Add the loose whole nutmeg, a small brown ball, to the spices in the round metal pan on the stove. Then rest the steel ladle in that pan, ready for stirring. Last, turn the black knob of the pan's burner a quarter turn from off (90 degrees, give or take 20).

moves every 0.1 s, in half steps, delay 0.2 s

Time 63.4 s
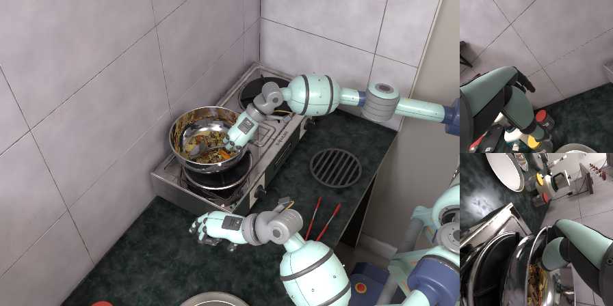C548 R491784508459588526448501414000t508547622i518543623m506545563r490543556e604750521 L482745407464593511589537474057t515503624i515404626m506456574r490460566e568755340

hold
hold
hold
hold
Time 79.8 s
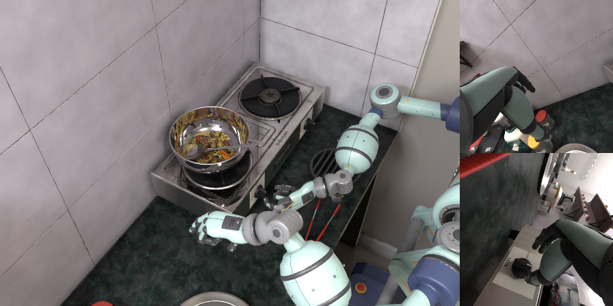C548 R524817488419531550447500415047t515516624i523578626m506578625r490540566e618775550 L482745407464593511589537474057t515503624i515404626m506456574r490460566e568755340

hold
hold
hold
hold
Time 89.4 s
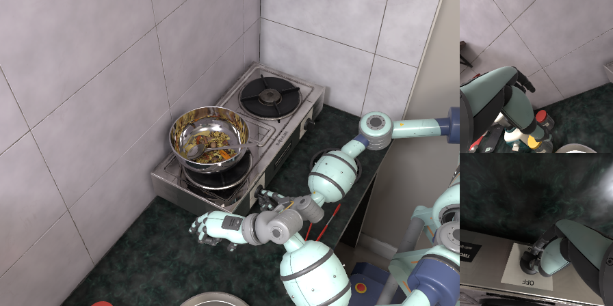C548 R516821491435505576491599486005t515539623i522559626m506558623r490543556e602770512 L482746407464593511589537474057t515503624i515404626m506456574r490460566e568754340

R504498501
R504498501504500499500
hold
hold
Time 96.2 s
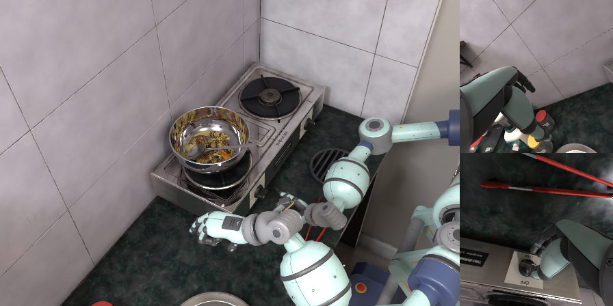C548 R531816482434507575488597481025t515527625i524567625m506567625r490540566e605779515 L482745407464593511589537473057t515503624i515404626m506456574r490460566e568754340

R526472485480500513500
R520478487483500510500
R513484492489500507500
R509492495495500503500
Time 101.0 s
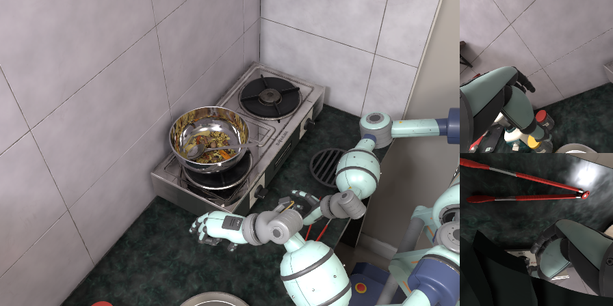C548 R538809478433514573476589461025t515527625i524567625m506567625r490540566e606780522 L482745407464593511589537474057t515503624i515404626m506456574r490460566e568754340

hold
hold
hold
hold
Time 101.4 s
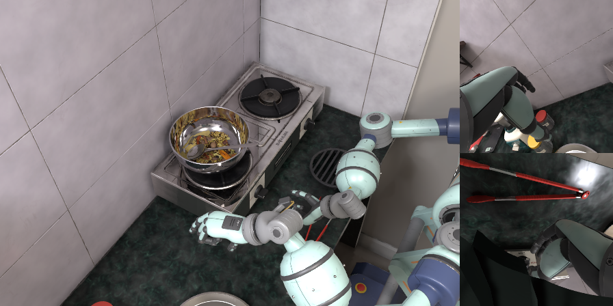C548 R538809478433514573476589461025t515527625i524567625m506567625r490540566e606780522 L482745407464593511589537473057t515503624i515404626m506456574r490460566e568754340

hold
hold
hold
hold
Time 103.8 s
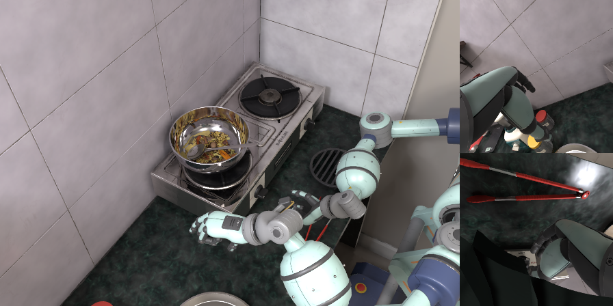C548 R538809478433514573476589461025t515527625i524567625m506567625r490540566e606780522 L482745407464593511589537473057t515503624i515404626m506456574r490460566e568754340

hold
hold
hold
hold
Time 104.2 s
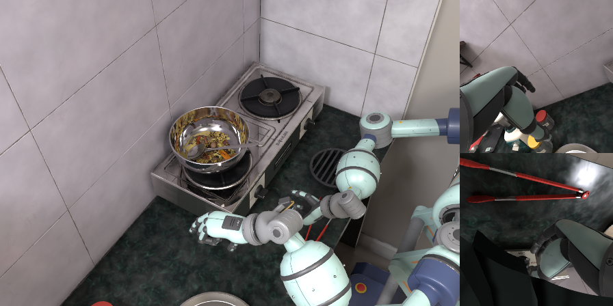C548 R538809478433514573476589461025t515527625i524567625m506567625r490540566e606780522 L482745407464593511589537473057t515503624i515404626m506456574r490460566e568754340

hold
hold
hold
hold
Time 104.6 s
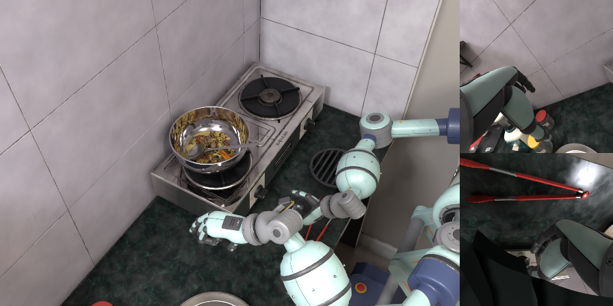C548 R538809478433514573476589461025t515527625i524567625m506567625r490540566e606780522 L482745407464593511589537474057t515503624i515404626m506456574r490460566e568754340

hold
hold
hold
hold
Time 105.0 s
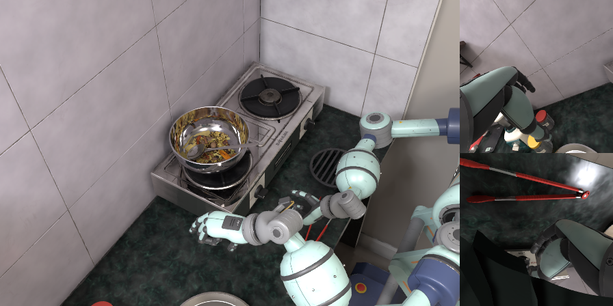C548 R538809478433514573476589461025t515527625i524567625m506567625r490540566e606780522 L482745407464593511589537474057t515503624i515404626m506456574r490460566e568754340

hold
hold
hold
hold
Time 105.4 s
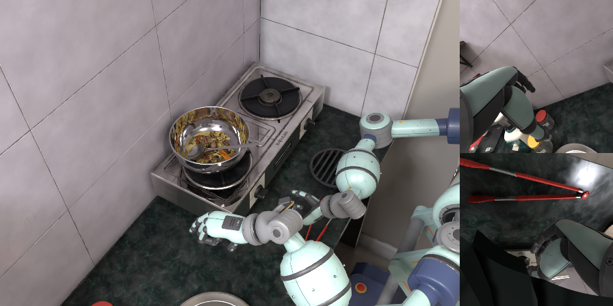C548 R538809478433514573476589461025t515527625i524567625m506567625r490540566e606780522 L482745407464593511589537474057t515503624i515404626m506456574r490460566e568754340

done
